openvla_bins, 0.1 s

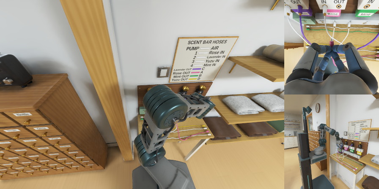R 230 142 700, -13 41 90, 77 62 -17, 4, tips 0 -14 157, 15 0 157, 0 9 157, -10 0 158. Base. Camera 811, 0 -75 -66

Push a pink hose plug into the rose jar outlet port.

130 122 141 126 128 131 0 128 128 128 128 128 128 128 128 128 128 128 128 128 128 128
